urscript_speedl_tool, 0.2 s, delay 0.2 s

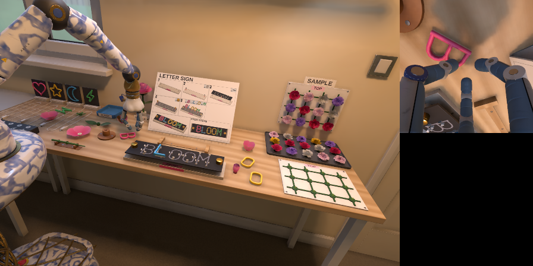R -268 499 924, 0 100 0, 93 0 35, 27, tips 0 -22 146, 19 11 147, -18 11 147. Base. Camera 550, 4 48 88, 100 -8 0

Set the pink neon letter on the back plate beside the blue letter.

speedl(in_tool([0.000, 0.000, 0.052, 0.00, 0.00, 0.00]), a=5)
rq_move(221)
set_thumb([0.000, 0.000, -0.001])
set_index([0.004, 0.002, 0.003])
set_middle([-0.004, 0.001, -0.002])
set_base([0.000, 0.000, 0.00])
